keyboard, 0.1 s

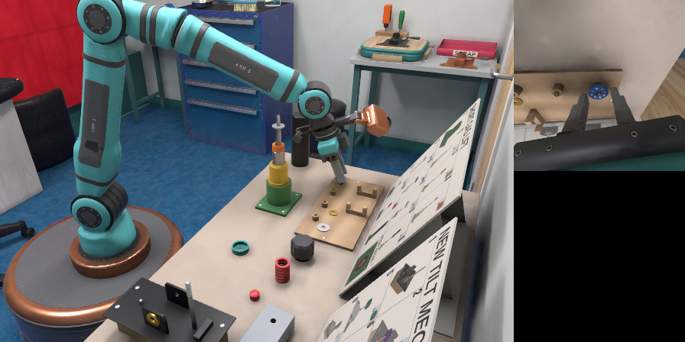R 213 569 966, 35 93 -9, 25 0 97, 35. Camera 606, -2 50 87, 100 3 0

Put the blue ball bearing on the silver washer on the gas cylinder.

> x34
